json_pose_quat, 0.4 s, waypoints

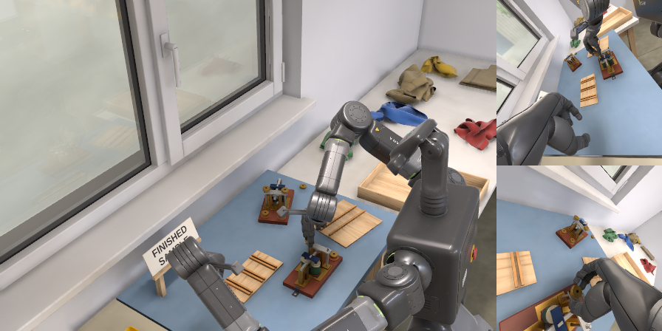R 363 8 102, 0 0 -100, 52 -86 0, 27, tips 15 23 124, 24 68 125, 6 63 123, -10 41 58, -22 42 52. L 448 380 191, 0 -1 -100, -26 97 -1, 17, tips 15 -24 124, 15 -69 126, 7 -43 74, -10 -40 66, -21 -40 59. Base. Camera -118 1156 1167, 43 -72 -54, -87 -49 -4
{"right": {"position": [0.363, 0.008, 0.102], "rotation": [0.002, -0.963, -0.268, 0.001], "gripper": 0.027, "thumb": [0.015, 0.023, 0.124], "index": [0.024, 0.068, 0.125], "middle": [0.006, 0.063, 0.123], "ring": [-0.010, 0.041, 0.058], "little": [-0.022, 0.042, 0.052]}, "left": {"position": [0.448, 0.380, 0.191], "rotation": [0.001, -0.130, 0.992, -0.003], "gripper": 0.017, "thumb": [0.015, -0.024, 0.124], "index": [0.015, -0.069, 0.126], "middle": [0.007, -0.043, 0.074], "ring": [-0.010, -0.040, 0.066], "little": [-0.021, -0.040, 0.059]}, "base": [0.000, 0.000, 0.000]}

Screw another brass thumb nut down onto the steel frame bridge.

{"right": {"position": [0.362, 0.008, 0.099], "rotation": [-0.001, -0.936, -0.353, 0.000], "gripper": 0.031, "index": [0.024, 0.070, 0.125], "middle": [0.006, 0.070, 0.125], "ring": [-0.010, 0.040, 0.064], "little": [-0.021, 0.040, 0.058]}, "left": {"position": [0.449, 0.379, 0.192], "index": [0.015, -0.068, 0.126], "middle": [0.006, -0.043, 0.073], "ring": [-0.010, -0.040, 0.065]}}
